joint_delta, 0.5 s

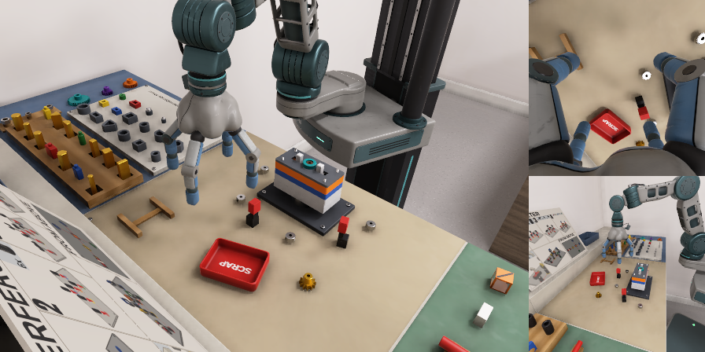R joints -12 -24 18 91 1 71 -100, 545 271 102, 1 0 -100, -71 70 -1, 134, tips 0 -77 157, 77 0 158, 0 77 158, -77 0 158. Torso joints 518. Base. Camera 740 841 537, -38 -71 -60, -89 45 3

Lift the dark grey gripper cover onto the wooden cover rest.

R420456336643493528786501t500500501i500500500m500500500r500500500 B500500500
